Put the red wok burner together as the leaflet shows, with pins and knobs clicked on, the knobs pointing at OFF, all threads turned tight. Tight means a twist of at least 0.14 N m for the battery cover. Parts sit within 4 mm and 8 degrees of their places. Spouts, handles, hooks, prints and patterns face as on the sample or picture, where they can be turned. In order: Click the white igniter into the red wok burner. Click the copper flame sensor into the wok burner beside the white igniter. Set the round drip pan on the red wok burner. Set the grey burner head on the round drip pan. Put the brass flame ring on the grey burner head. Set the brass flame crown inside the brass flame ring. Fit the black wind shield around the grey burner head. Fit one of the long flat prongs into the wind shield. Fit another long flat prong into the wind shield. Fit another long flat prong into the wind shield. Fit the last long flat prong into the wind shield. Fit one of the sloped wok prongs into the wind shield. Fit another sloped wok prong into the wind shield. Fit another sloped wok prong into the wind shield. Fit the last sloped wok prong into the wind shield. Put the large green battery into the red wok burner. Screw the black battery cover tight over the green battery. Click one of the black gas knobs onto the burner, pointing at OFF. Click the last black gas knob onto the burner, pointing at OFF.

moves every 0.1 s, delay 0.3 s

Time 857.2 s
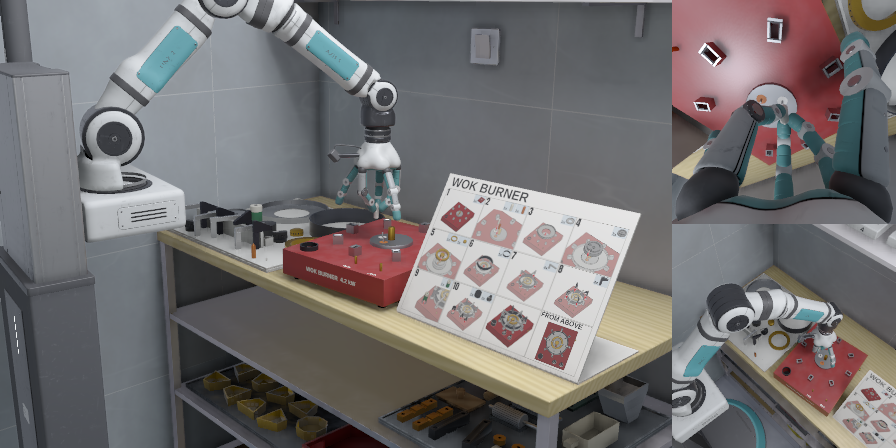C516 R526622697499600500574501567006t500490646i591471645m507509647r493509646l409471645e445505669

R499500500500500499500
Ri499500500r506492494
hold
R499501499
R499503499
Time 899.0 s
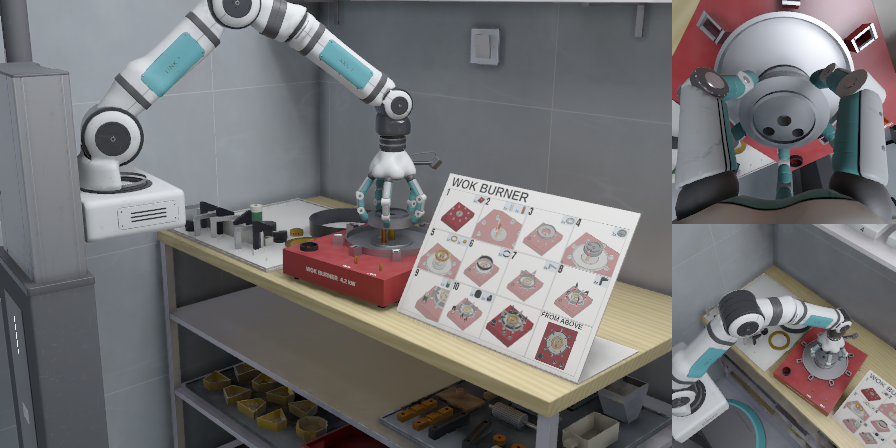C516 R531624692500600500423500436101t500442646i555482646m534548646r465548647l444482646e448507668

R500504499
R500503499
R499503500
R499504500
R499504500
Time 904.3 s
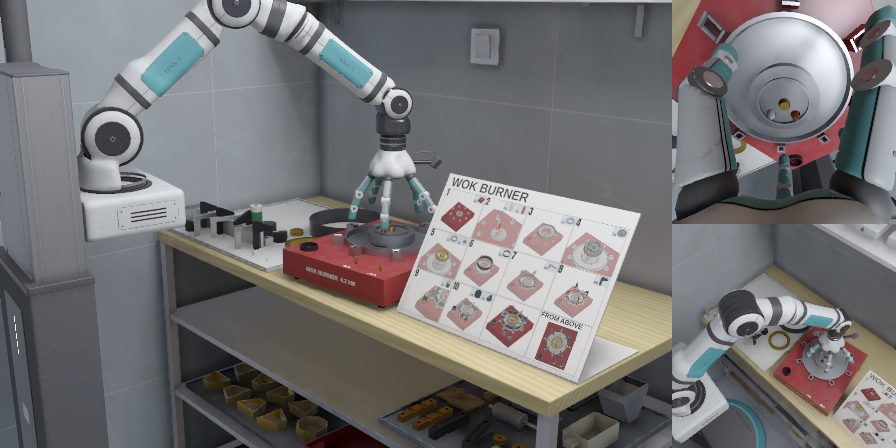C516 R531623692500600500423500436158t500411647i611464631m553573647r447573647l394465634e448507668

R494492504500497500500t500510500m496494500r504494500
R488489509500492500500t500511500m495492500r506492500l499500499
R478489516500483500500t500510500m494492500r506492500
R469492523500474500500t500507500m494492500r506492500
R463495529500468500500t500505500m494491500r506491500
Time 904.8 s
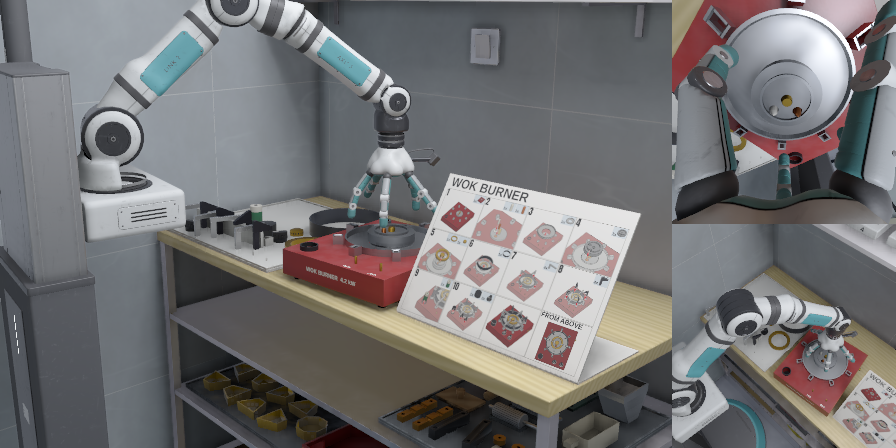C516 R528621695500600500427500432149t500419647i612464630m549567647r451567647l388464630e445505668

R459497532500465500500t500504500m498497500r505493500
R458498533500464500500t500505500m498497500r502497500
R458499533500464500500t500500499m499500500r500501500
R458500533501464501500t500499500i499500500m496496500r502497500l502500502
R458502533501464501500t500497500i501500499m499499500r501499500l501500500
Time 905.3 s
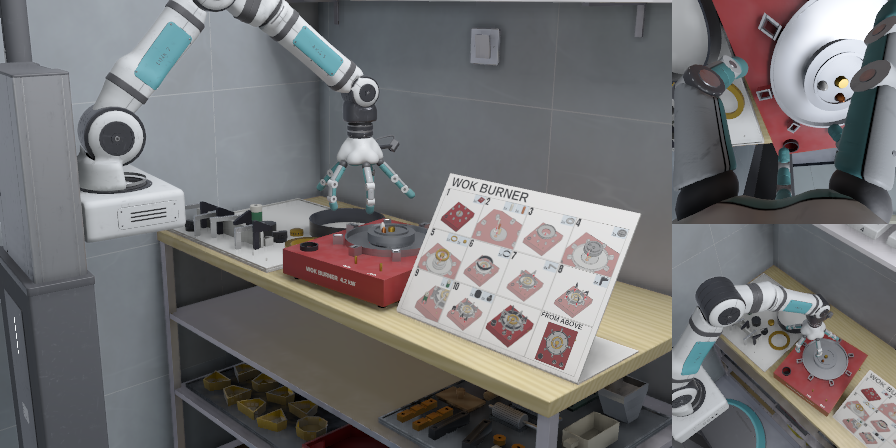C516 R509618710501600499477500403127t500429647i612464630m543558647r459557647l387463629e434497673

R459506532500465500500t500502500m499498500
R463512529500466500500t500503500i503499497
R470519523500470501500t500507500i501499499m497496500r503497500l499500500
R480522515501477501500t500502500i502499498m500499500r500500499l496499496
R490520507501487500500t500502500m499499500r501499500l496499497
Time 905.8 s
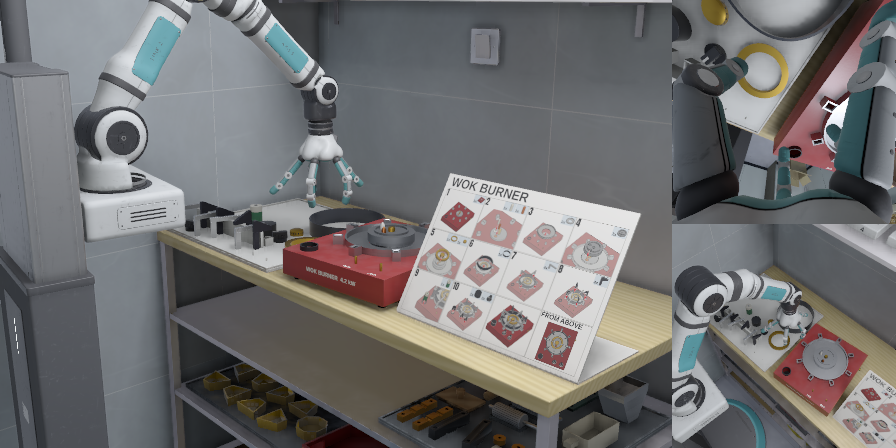C516 R487621728501600499543499409123t500429647i611464631m541556647r459556647l391464633e425494679

R496514501501494500500t500499500m501501500r499501500l497499497
hold
hold
R500499499l498499498
hold
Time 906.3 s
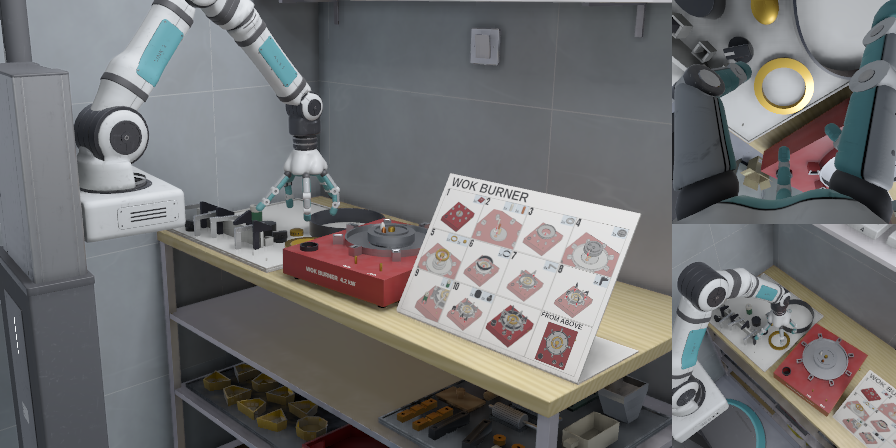C516 R481630733500600500563500422120t500432647i611464630m540555647r460555647l388464630e426497684

hold
Rl499500499
R500499497
hold
hold
R500499499l498499498
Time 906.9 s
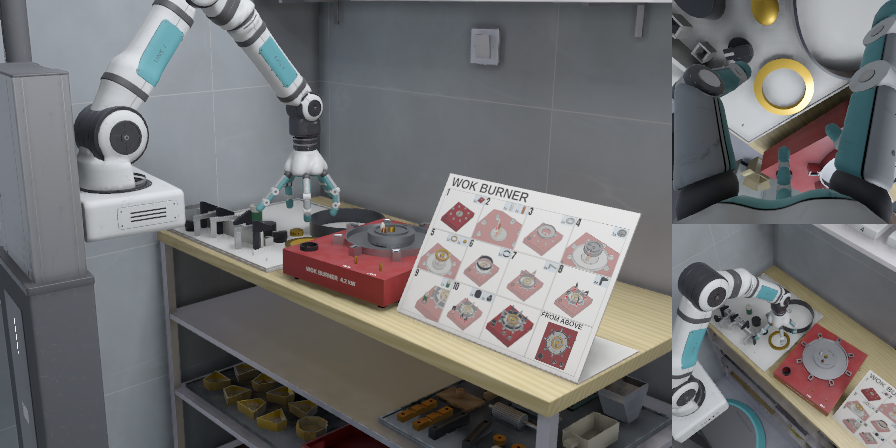C516 R481630733500600500563500422120t500432647i612464630m540555647r460555647l387463629e426497684

hold
hold
R500504499l499500499
R500510499
R499516498
R499520498
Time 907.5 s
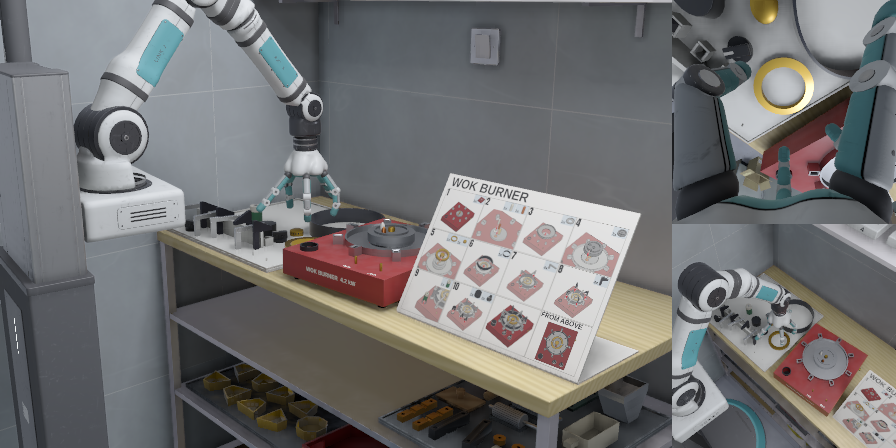C516 R482630733500600500563500422120t500432647i612464630m540555647r460555647l387463629e426497684

R500524499500500500500
R500526499
R500525499
R499522499500500500500
R499517499
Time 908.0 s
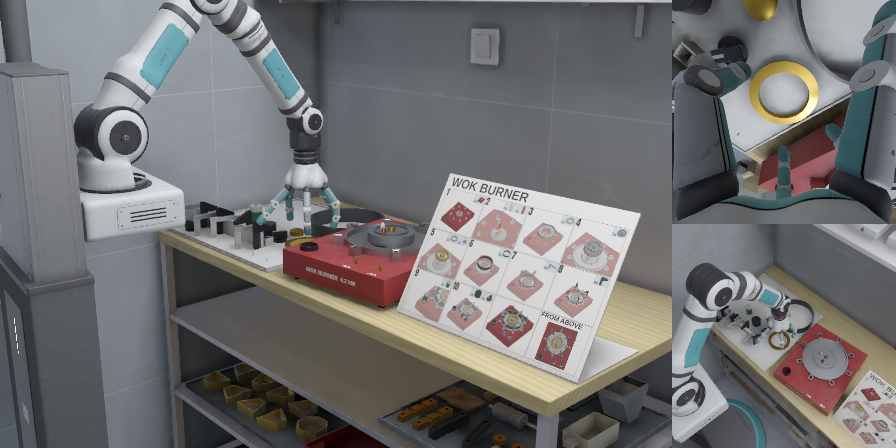C516 R482642733500600500563500422120t500432647i612464630m540555647r460555647l387463629e432503689

R500513499
R500507498
hold
hold
hold
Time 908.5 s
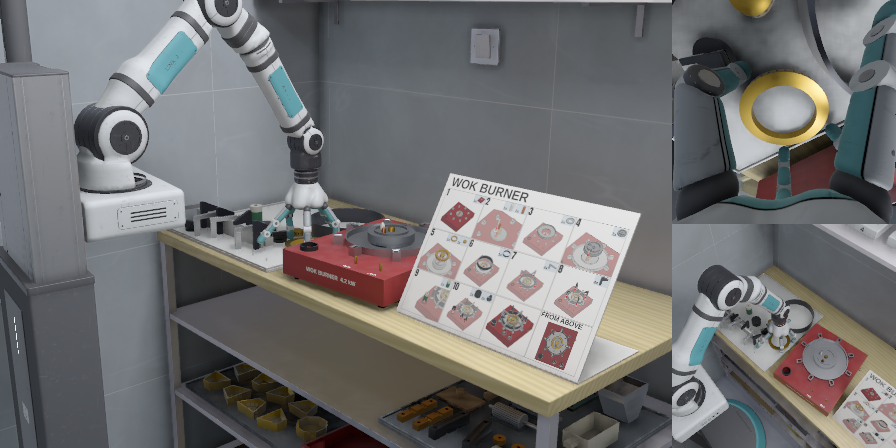C516 R482652732500600500563500422120t500432647i612464630m540555647r460555647l387463629e436508692

Rt500501500
Rt500505500m498497500r502497500
Rm497497500r503496500
hold
Rt500502500m497497500r503496500
Rm498496500r503496500
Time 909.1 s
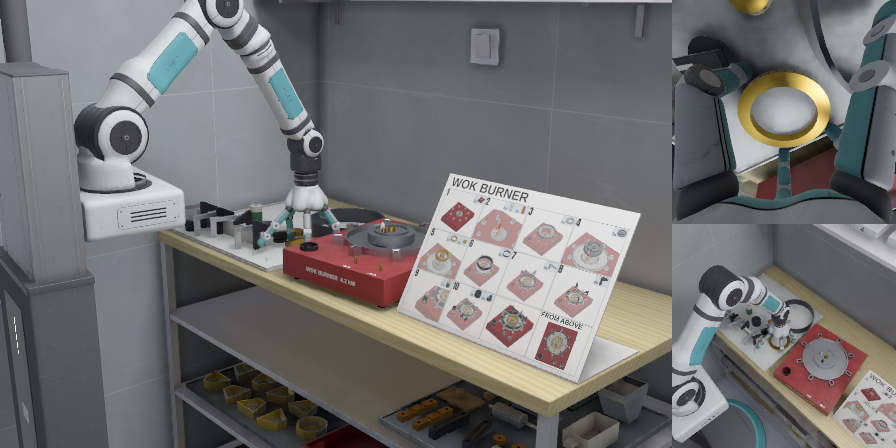C516 R482652732500600500563500422115t500435647i612464630m539553647r461553647l387463629e436508692

Rt500502500m498496500r503496500
Rt500503500m498496500r500500499
Rt500501500m499499500r501499500l501500500
Rt500504500i499500500m497497500r503496500l503501503
Rt500508500i496501503m495494500r505493500l506502505
Rt500509500i493502506r505493500l506502505
Rt500510499i494502505m494493499r505492499l506502505
Ri496502503m494493499l506502505
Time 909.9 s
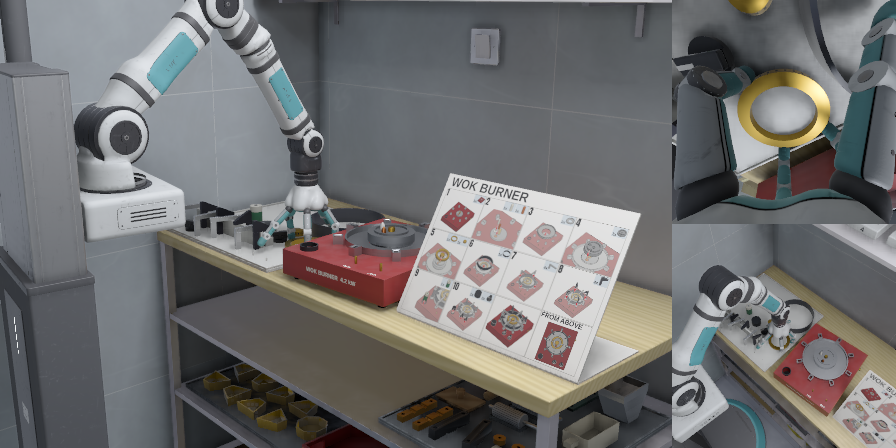C516 R482652732500600500563500422107t500437647i608465633m536549647r465549647l389464631e436508692

Ri497501502l506502505
Rl506502504
Rr506493500l506502504
Ri502499499m495493500l506502504
R500492499l507502504
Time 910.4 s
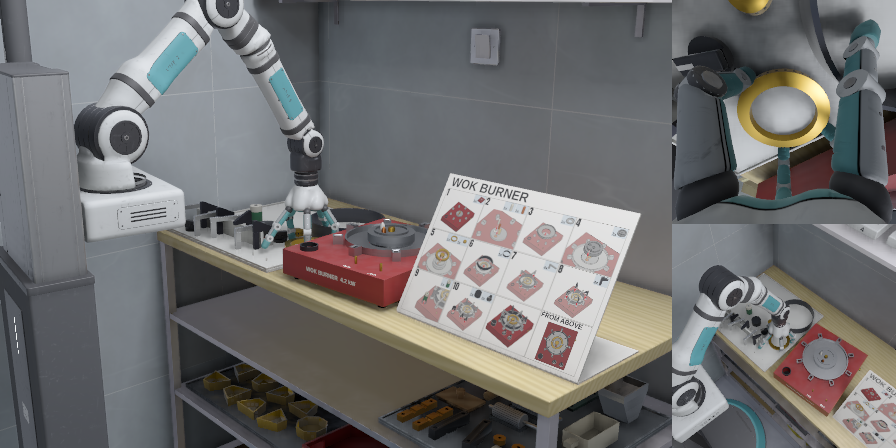C516 R482652732500600500563500422106t500438647i598468641m535549647r464548646l398467639e436508692

R500483499
R500470499
R499459499l503501501
R502449498l503501501
R505443494
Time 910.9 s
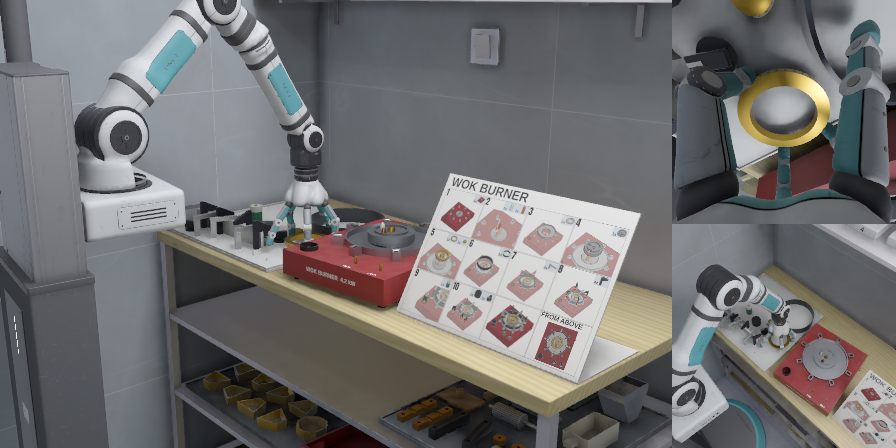C516 R482646732500600500563500422106t500438647i599467640m535549647r465549647l407470643e433504689

R518450483i499501500l502501501
R534463471500499500500
R545479463i498501501
R548490460i495502503m495492499
R549496459i494502503
